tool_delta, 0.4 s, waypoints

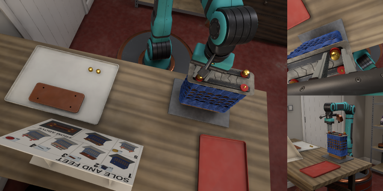R 222 554 326, 0 100 0, -94 0 34, 31. Base. Camera 826, 4 91 40, 100 -5 0

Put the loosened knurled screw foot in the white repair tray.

R500500500500500618500 B500500500
